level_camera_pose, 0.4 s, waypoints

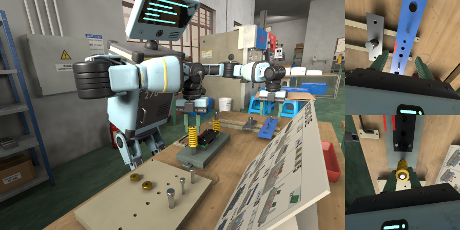R 64 242 615, 0 100 -1, 93 0 -36, 31. L 498 279 873, 0 100 0, 81 0 -59, 72. Base. Camera 377, -2 28 96, 100 6 0
R516560404500600499593500464031 L624570468500600500581500441072 B500500500

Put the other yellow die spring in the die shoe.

R516570404500600499593500464000 L625570468
